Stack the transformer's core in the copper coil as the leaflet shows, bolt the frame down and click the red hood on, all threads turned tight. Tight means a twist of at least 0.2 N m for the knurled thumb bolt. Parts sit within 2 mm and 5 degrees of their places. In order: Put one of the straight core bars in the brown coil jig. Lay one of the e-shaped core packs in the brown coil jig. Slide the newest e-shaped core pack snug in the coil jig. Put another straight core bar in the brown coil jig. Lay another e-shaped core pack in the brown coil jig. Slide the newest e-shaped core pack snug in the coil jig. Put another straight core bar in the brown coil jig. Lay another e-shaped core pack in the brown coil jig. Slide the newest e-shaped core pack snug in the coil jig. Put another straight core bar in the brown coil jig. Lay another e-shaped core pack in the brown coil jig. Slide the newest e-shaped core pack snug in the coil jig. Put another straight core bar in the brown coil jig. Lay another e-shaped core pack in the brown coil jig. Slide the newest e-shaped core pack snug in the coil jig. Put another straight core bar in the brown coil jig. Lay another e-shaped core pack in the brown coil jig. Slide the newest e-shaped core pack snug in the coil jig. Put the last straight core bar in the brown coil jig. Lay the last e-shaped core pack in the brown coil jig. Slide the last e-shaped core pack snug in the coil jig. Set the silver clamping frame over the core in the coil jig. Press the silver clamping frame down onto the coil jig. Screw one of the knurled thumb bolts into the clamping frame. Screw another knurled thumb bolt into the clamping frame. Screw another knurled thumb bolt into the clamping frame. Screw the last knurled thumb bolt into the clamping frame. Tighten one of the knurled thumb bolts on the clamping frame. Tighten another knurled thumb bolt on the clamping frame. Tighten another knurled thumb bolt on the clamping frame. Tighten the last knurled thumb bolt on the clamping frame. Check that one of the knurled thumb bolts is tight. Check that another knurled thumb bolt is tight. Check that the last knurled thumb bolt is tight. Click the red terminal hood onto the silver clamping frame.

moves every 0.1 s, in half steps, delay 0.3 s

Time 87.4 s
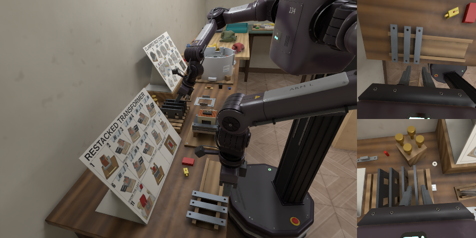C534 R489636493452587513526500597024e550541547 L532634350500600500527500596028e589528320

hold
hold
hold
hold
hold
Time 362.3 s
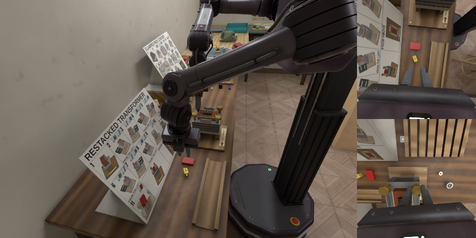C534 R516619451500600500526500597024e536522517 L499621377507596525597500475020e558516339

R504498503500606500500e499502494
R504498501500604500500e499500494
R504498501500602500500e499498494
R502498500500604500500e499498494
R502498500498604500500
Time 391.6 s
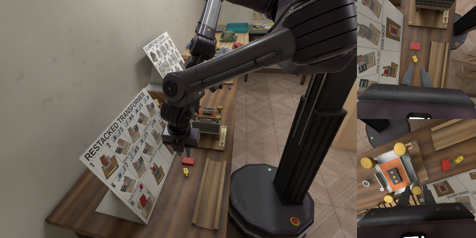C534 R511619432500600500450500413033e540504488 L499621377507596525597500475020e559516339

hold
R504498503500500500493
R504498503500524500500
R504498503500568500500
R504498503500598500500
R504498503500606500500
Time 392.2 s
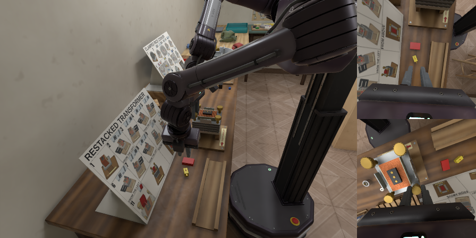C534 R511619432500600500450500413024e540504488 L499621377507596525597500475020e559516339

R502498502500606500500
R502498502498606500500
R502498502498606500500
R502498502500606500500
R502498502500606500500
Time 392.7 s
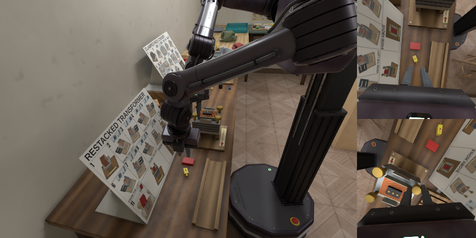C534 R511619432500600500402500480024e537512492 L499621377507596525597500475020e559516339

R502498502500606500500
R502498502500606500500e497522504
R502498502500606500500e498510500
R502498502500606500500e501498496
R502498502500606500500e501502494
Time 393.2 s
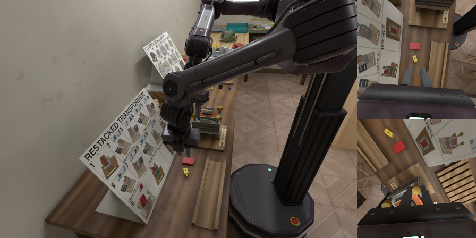C534 R511619432500600500431500572024e535521497 L499621377507596525597500475020e559516339

R502498502500606500500e501502496
R502498502500608500500e498500498
R501498504500608500500e501504494
R501498504500606500500e501502492
R501498504500606500500e501506494
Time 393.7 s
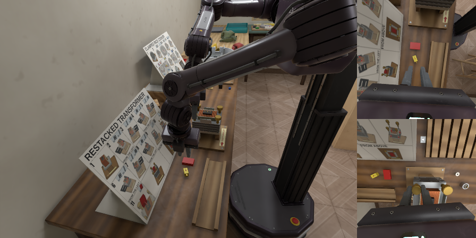C534 R511619432500600500525500597024e535522497 L499621377507596525597500475020e559517339

R501498504500606500500e501502494
R501498504500606500500e501500492
R501498504500606500500e501500492
R501498504500606500500e501496494
R501498504500606500500e501498494
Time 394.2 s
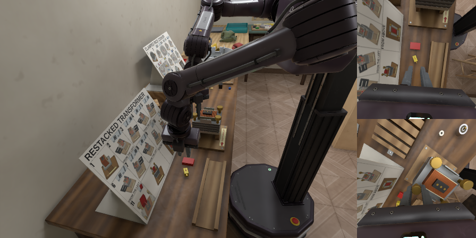C534 R511619432500600500595500530024e535523497 L499621377507596525597500475020e559516339

R501498504500606500500e501500496
R503498505500606500500e499504496
R503498505500608500500e501508496
R503498505500608500500
R504498503500582500500
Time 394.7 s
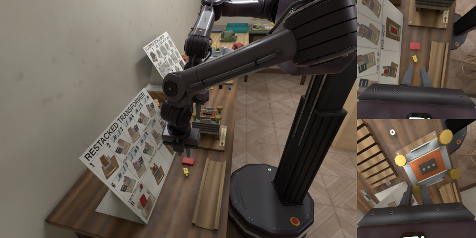C534 R511619432500600500576500435024e535522497 L499621377507596525597500475020e559517339

R504498503500538500500
hold
hold
R504498503500500500510
hold
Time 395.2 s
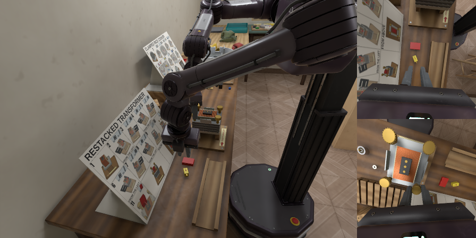C534 R511619432500600500508500400024e535526498 L499621377507596525597500475020e559516339

hold
hold
R502498502500492500500
R502500502500454500500e499484492
R502500500500414500500
R502498500500398500500
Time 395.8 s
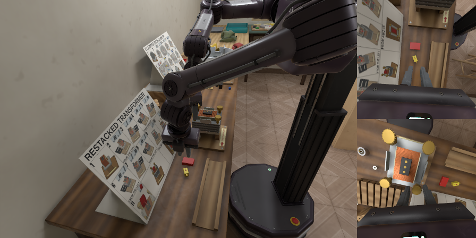C534 R511619432500600500507500400034e535526498 L499621377507597525597500475020e559516339

R504498503500394500500e504468489
R504496503498394500500
R504498503500394500500
R502498502500394502500e506472477
R502498502500394500500
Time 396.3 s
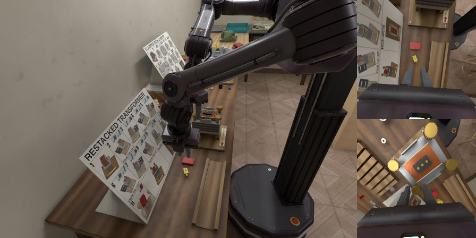C534 R511619432500600500573500432034e535519496 L499621377507597525597500474020e559516339

R502498502500394500500
R504498503500394500500e510470477
R502498502500394502500e507480483
R502498502500394502500e503494494
R504500503500394500500e498510500
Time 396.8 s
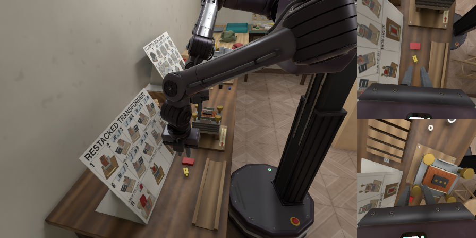C534 R511619432500600500597500526034e537511492 L499621377507596525597500475020e559516339

R502498502500394500500e498508498
R502498502500394500500e501502496
R504498503500394500500e501502496
R504498503500394500500e499506494
R502498502500394500500e500500498
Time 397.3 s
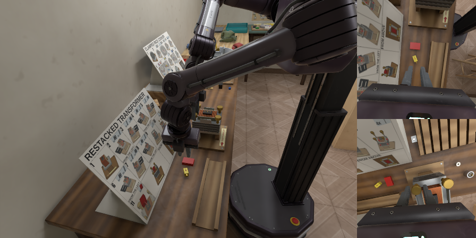C534 R511619432500600500529500596034e538508490 L499621377507597525597500475020e559516339

R502500502500394500500e501500494
R502498502500394500500e500502498
R502498500500394502500e500502498
R502498500500394500500e501502496
R504498503500394500500e498506498
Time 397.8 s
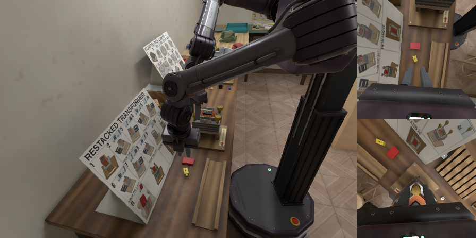C534 R511619432500600500434500575034e538508490 L499621377507596525597500475020e559516339

R502498502500394500500e498506500
R502500502500394500500e498508498
R504500503500392500500e501502496
R504498503500394500500e503494492
R502498502500402500500
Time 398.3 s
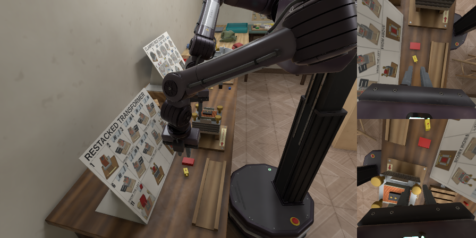C534 R511619432500600500401500484034e538508490 L499621377507596525597500475020e559516339

R502498502500438500500
R504498501500478500500
hold
hold
R502498502500502500483
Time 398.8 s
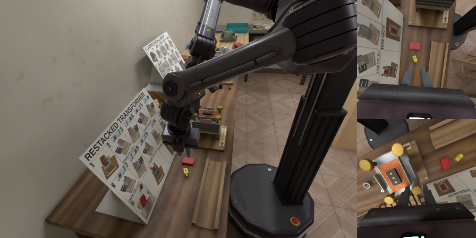C534 R511619432500600500449500414034e540505488 L499621377507596525597500475020e559516339

hold
hold
hold
hold
hold
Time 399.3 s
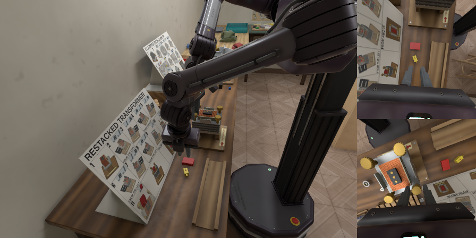C534 R511619432500600500450500413033e540505488 L499621377507597525597500475020e559516339

R502500502500506500500
R502500502500544500500
R502500502498586500500
R502500502498604500500
R502500502500606500500
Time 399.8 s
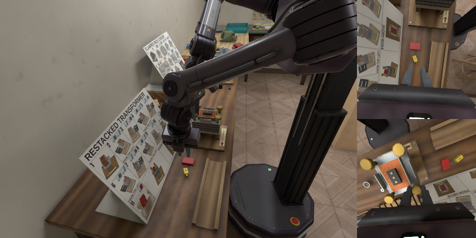C534 R511619432500600500445500417024e540505488 L500621377507596525597500475020e559516339

R502500502500606500500
R502500502500606500500
R502500502500606500500
R502500502500606500500
R502500502500606500500
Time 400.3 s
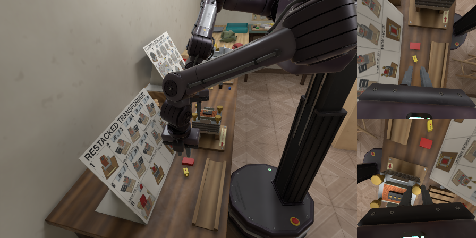C534 R511619432500600500400500500024e537514493 L499621377507597525597500475020e559516339

R502500502500606500500
R502500502500608500500e498512502
R502500502500606500500e498498498
R502500502500606500500e501502494
R502500502500608500500e501500494
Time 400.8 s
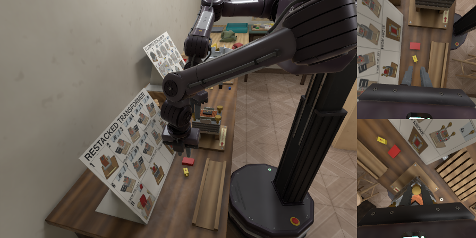C534 R511619432500600500447500585024e535523497 L500621377507596525597500475020e559516339

R502500502500606500500e498504500
R502500502500606500500e498504500
R502500502500606500500e501502494
R501500504500606500500e501506496
R501500504500606500500e501498494
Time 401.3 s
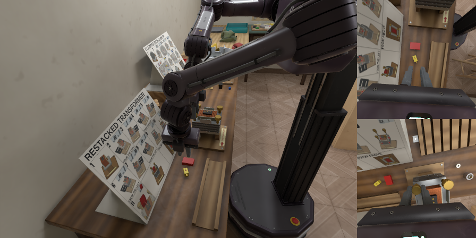C534 R511619432500600500544500590024e535523497 L499621377507596525597500475020e558516339

R501500504500606500500e501492492
R501500504500606500500e501504496
R501500504500608500500e501504496
R501500504500608500500e499504494
R501500504500606500500e499502496
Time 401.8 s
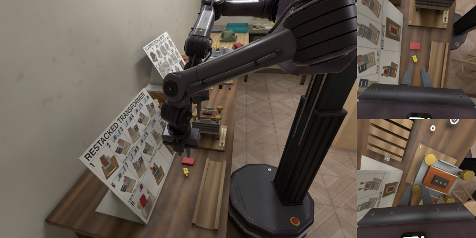C534 R511619432500600500599500510024e535522497 L500621377507596525597500474020e559516339

R502500502500606500500e499500496
R502500502500606500500e501508494
R502500502500606500500
R502500502500600500500e498526502
R502500502500562500500
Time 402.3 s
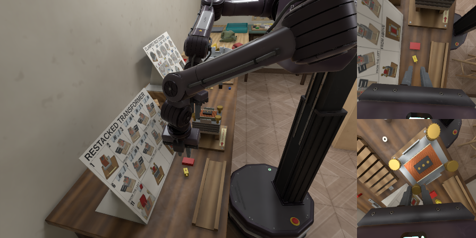C534 R511619432500600500561500421024e535522497 L500621377507597525597500475020e558516340

hold
hold
R502500502500500500500
hold
R502500502500500500510
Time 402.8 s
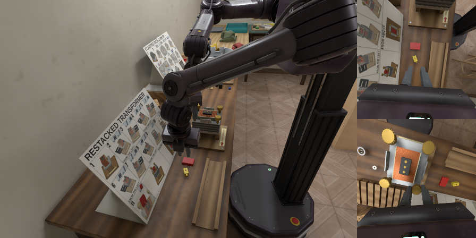C534 R511619432500600500508500400024e535526498 L500621377507596525597500475020e559516339

R502500502500500500509
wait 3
R504498503
R506498503500492500500
R504498503500454500500
R504498501500414500500e499476492
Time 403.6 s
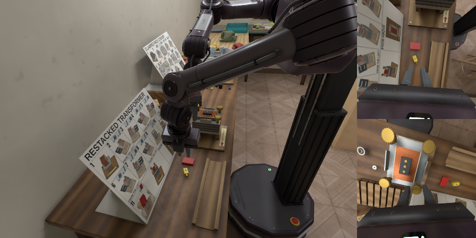C534 R511619432500600500507500400033e535526498 L499621377507596525597500474020e559516339

R502498500498398500500
R502498502500394500500
R502498502500394500500e505468485
R502498502500394502500
R504498503500394502500
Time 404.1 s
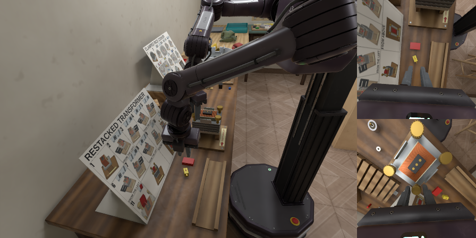C534 R511619432500600500557500418033e535522497 L499621377507596525597500475020e558516339

R504498503500394500500e508468481
R502498502500394500500
R502498502500394500500
R502498502500394500500
R502498502500394500500e504490489
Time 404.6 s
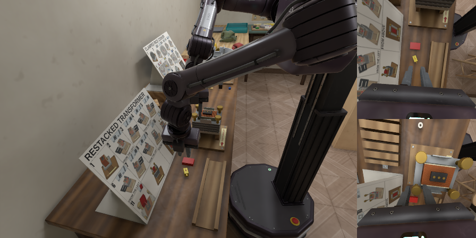C534 R511619432500600500600500506033e537513493 L499621377507596525597500475020e559516339

R504498503500394500500e501500496
R504498501500394502500e498508498
R502498500500394502500e498508500
R502498502500394500500e498508498
R502500502500394500500e501502496
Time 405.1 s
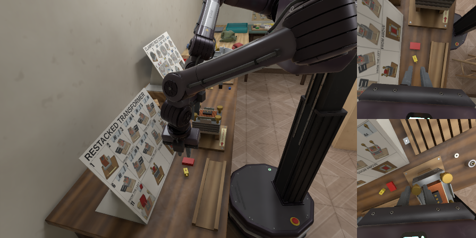C534 R511619432500600500548500588033e538508490 L499621377507596525597500475020e558516339

R502500502500394500500e501502494
R504498503500394500500e499506496
R504498503500394500500e498506498
R502498502500394500500e501500496
R502498502500392500500e501500494
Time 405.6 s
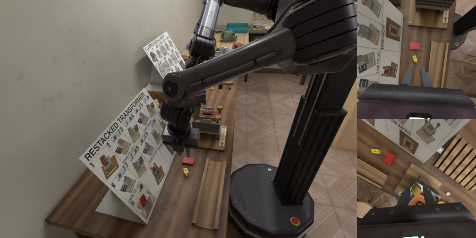C534 R511619432500600500451500587033e538508490 L499621377507597525597500475020e559516339

R502498502500394500500e501502496
R504500503500394500500e501504496
R504498503500394500500e498508500
R502498500500394500500e498506498
R502498502500394500500e501500494
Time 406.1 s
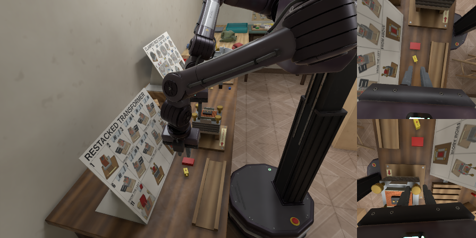C534 R511619432500600500400500504033e538508490 L499621377507597525597500475020e558516339

R504500503500400500500
R502498502500438500500
R502498502500478500500
hold
hold
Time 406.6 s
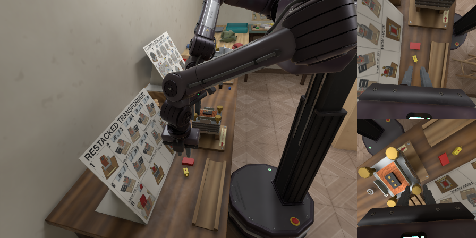C534 R511619432500600500442500418033e539507489 L499621377507597525597500475020e559516339

R502498502500502500467
hold
hold
hold
hold
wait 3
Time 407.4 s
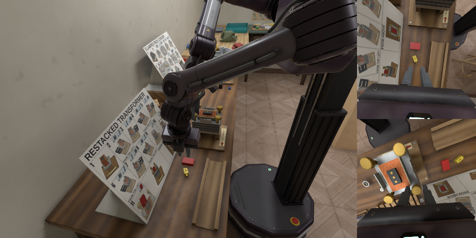C534 R511619432500600500450500413033e539506488 L499621377507596525597500475020e559516339

hold
hold
R502498502500506500500
R502498502500542500500
R502498502500582500500
R502498502500600500500
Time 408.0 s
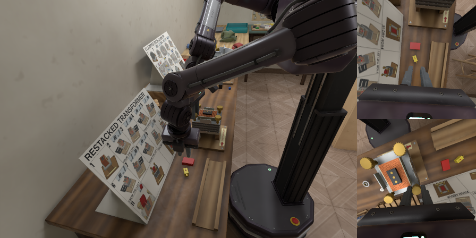C534 R511619432500600500450500413023e539506488 L499621377507596525597500475020e559516339

R502498502500602500500
R502498502500602500500
R502498502500602502500
R502498502500602502500
R502498502500600500500
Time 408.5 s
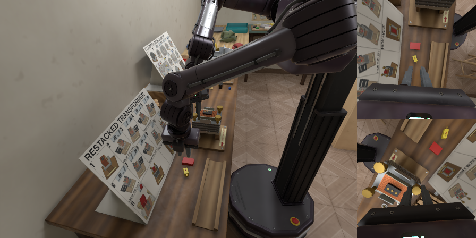C534 R511619432500600500406500467023e537512492 L499621377507596525597500475020e559516339

R502498502500600500500
R502498502500602500500
R502498502500602502500e500514498
R502498502500602502500e501496494
R502498502500602500500e501500494
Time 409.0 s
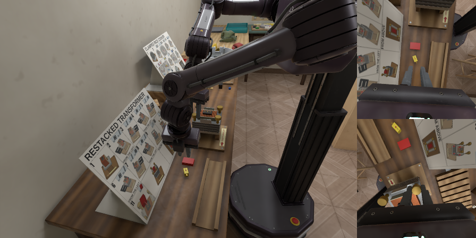C534 R511619432500600500419500559023e535521496 L499621377507596525597500475020e559516339

R502498502500602500500e501500494
R502498502500602500500e498500498
R502498502500600500500e498500498
R502498502500600500500e501496492
R501498504500602500500e501504496
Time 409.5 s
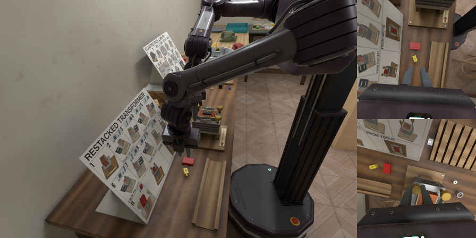C534 R511619432500600500504500600023e535522497 L500621377507596525597500475020e559517339

R501498504500602500500e501504496
R501498504500604500500e501504494
R502498502500604500500e501502494
R504498501500604500500e499504496
R502498500500604500500e499502496
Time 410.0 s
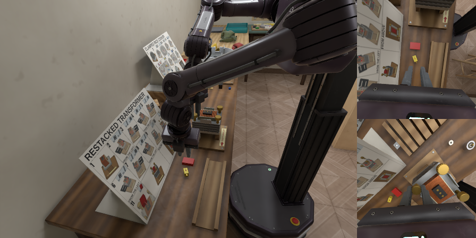C534 R511619432500600500584500555024e535522497 L499621377507596525597500475020e559516339

R502498500500604500500e499498496
R502500502500604500500e501504496
R502500502500604500500e501500494
R501500504500604500500
R502498502500600500500e498518502
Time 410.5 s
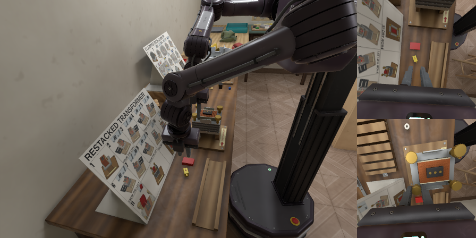C534 R511619432500600500592500461024e535522497 L500621377507596525597500475020e558516340

R503498505500580500500
R502498502500558500500
R502498502500538500500
R502500502500524500500
hold
